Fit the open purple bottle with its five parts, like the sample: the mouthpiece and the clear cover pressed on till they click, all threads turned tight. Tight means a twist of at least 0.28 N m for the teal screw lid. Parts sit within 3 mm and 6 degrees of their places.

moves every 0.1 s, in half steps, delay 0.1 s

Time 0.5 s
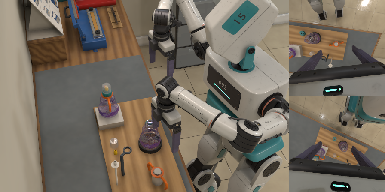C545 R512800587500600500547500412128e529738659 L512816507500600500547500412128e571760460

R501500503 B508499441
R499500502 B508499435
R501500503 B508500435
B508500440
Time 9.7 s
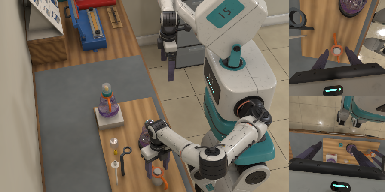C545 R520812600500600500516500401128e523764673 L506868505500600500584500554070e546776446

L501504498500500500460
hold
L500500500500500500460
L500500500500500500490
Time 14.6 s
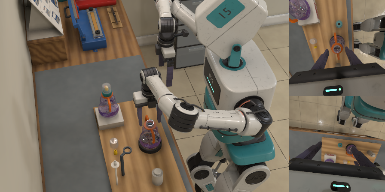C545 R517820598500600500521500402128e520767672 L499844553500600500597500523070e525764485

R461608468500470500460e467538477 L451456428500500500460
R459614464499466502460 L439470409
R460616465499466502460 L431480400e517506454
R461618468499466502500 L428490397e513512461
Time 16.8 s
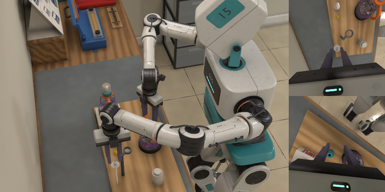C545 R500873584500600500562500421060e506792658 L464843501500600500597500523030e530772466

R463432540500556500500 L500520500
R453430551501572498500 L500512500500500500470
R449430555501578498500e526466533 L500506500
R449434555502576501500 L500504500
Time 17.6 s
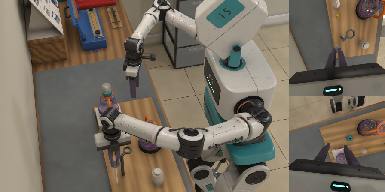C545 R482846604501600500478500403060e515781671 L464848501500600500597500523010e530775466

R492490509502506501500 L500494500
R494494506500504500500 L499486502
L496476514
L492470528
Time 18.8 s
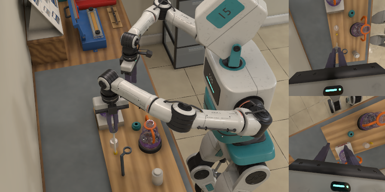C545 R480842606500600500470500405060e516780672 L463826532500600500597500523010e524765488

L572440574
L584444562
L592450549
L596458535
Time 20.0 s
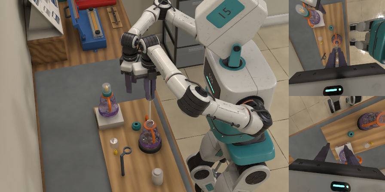C545 R480842606500600500470500405060e516780672 L500808554500600500597500523010e533748488

hold
hold
hold
L500512500
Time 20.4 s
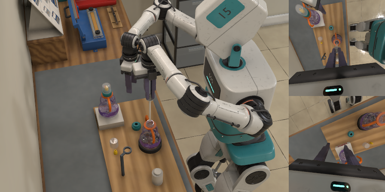C545 R480842606500600500470500405060e516780672 L500808554500600500597500523011e533748488

L500528500
L499554497
L498578499
L500602500
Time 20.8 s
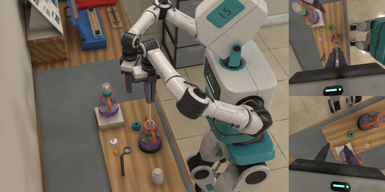C545 R480842606500600500470500405060e516780672 L500815554500600500597500523011e532751487

L500616500e478542493
L500604500e482536498
L500578500
L500546500
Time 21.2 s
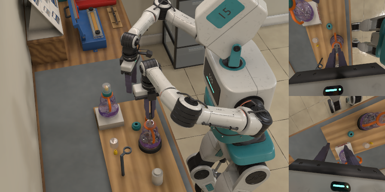C545 R480843606500600500470500405060e516780672 L500838554500600500597500523011e527759486

L500522500500500500519
L500508500
hold
L500502500
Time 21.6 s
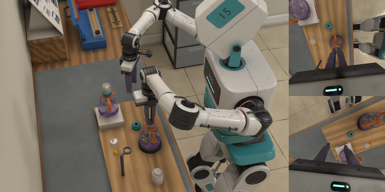C545 R480842606500600500470500405060e516780672 L500845554500600500597500523011e526762486

hold
hold
hold
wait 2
R502506494 L500488500
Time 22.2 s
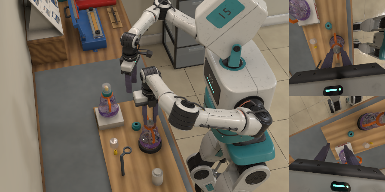C545 R480842606500600500470500405060e516780672 L500845554500600500597500523030e526762486

R503516483500498500500 L500474500502500501540
R505530470500494500500 L500454500503500502540
R507544455500492500500 L501436498507498504540
R509560442500490500500 L505426492515494510540
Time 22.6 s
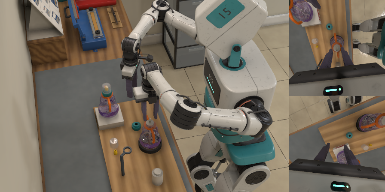C545 R481847601501600500473500404060e514781670 L500838554499600502597501523046e527760485

R512572429499486502500e466518453 L513430480521492511540
R513576428499486502500 L520460465523490512538
R511576434500486500500 L527500458525490513500
R507568452499490502500 L527544458533488516500
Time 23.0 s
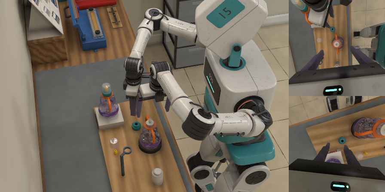C545 R483863586500600500482501402060e506785659 L503826549488598517595506531114e536756470

R505554470499492502500 L523576460542484520500e574570376
R502538485 L518594471548484521500e580592385
R500524496 L511600486551486520500
R500514500 L503598502548488518500
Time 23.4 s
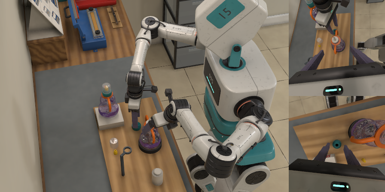C545 R484874580500600500487500401060e503791652 L507844541470584545590508544114e551770444

L496592514543488515500
R499502502 L487582525536490514500
L476574534533492511500e504602505
L469568542527494510500
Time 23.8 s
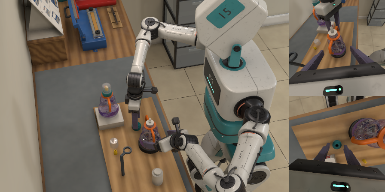C545 R484876581500600500487500401060e503792652 L506863545457563565585503553114e562796434

R500500500 L468556546517498506500
L468540543508498503500e482578531
L472524532
L484514518
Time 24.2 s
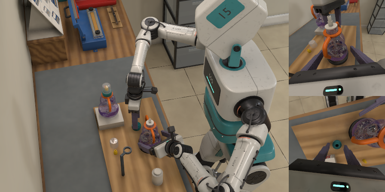C545 R484876581500600500487500401060e503792652 L500874555455553571584499554114e559815439

L489506510e499522509
L494504506e506520506
Le503508502
hold
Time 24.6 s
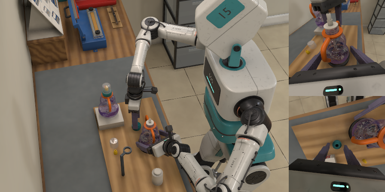C545 R484875581500600500487500401060e503792652 L498875557454553571584499554114e558820442

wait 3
R500508500 L500500500502500501460
R500516500 L500500500502500501460
R498524499 L498500499500500500460
R498530499
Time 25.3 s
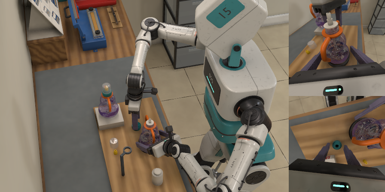C545 R484877581500600500487500401060e503793652 L498875557454553571584500555114e559821442

R500522500
R500510500500500500460 L502500501500500500460
R500506500500500500460 L502500501500500500490
R500504500500500500460 L500500500500500500490
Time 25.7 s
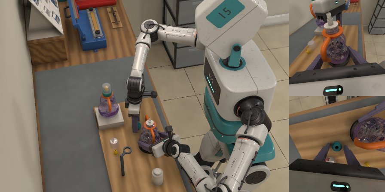C545 R484882581500600500487500401060e502795651 L498875557454553571584500555090e558821442

R500502500 L500500500500500500490
L500500500500500500490
hold
hold
R500492500
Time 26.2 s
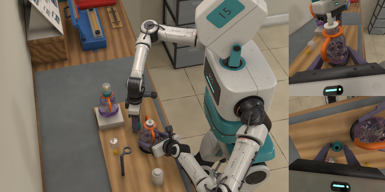C545 R484882580500600500487500401060e502796651 L498875557454553571584500555089e558821442

R500482500500500500460
R500468500500500500490
R500452500500500500490
R500434500500496500490
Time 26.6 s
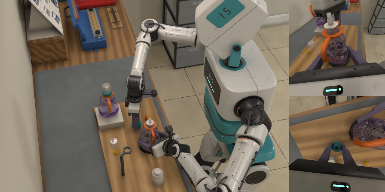C545 R484879580500600500487500401042e503794651 L498875557454553571584500555089e558821442

R501420498500488500500
R502402497500468500500
R505388492500446500500e505444496
R512388481501430498500
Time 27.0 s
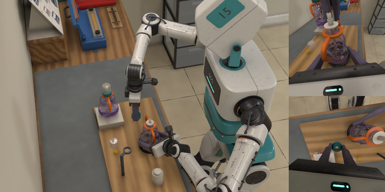C545 R484861580499600500500500400042e503786653 L498875557454553571584500555089e558821442

R519394470501420498500
R528410452501416498500
R539430435502418501500
R548464417502424501500
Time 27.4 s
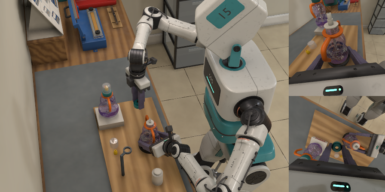C545 R489837573500600500556500417042e503776647 L498875557454553571584500555089e558821442

R551496412500434500500e485492422
R537524434498454499500e490504441
R522542462498472499500
R510542485
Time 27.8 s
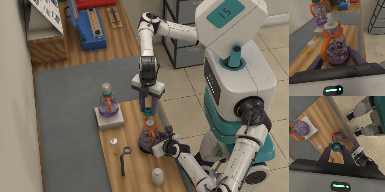C545 R499835556500600501588501453042e500773631 L498875557454553571584500555089e558821442

R502532497
R500518500
R499510502500500500500
R499504502
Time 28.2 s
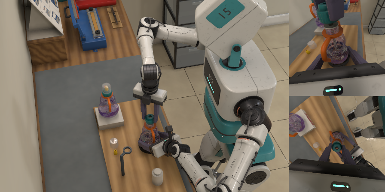C545 R500842554500600500591500458042e499777629 L498875557454553571584500555089e558821442

hold
hold
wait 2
R500506500
R498514499
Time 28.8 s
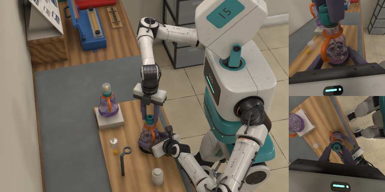C545 R500842554500600500591500458042e499777629 L498875557454553571584500555089e558821442

R498520499
R500520500
R502512501
R500504500499504502500
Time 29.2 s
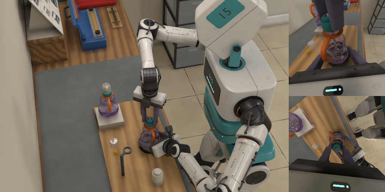C545 R500847554500600500591500458042e499779629 L498875557454553571584500555089e558821442

R500502500500526500500
R500500500500554500500
R500502500500578500500
R500502500500594500500
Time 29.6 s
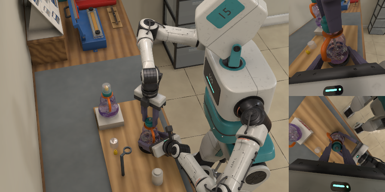C545 R500847554500600500575500434042e499779630 L498875557454553571584500554089e558821442

R500502500500600500500e503484499
R500500500500600500500
R500500500500602500500
R500500500500602500500
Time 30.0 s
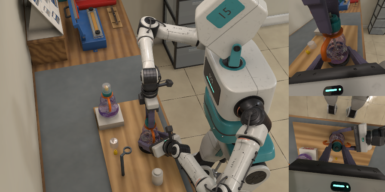C545 R500847554500600500508500400042e499777629 L498875557454553571584500554089e558821442

R500500500500600500500
R500500500500600500500e506478499
R500500500501602503500
R500500500502602501500
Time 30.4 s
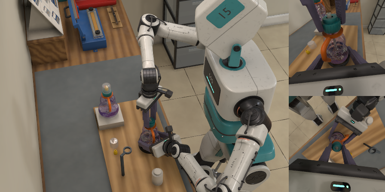C545 R500847554500600500436500423042e500773629 L498875557454553571584500554089e558821442

R500500500500600500500
R499500502499600502500
R500500500500602500500
R498500499500602500500
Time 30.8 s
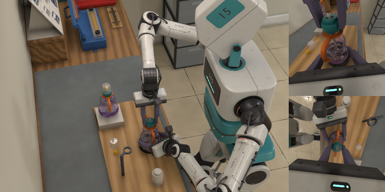C545 R500847554500600500401500490042e501770629 L498875557454553571584500554089e558821442

R498500499502602501500e507476493
R500500500502602501500
R500500500500600500500 L500500500
R499500502500600500500
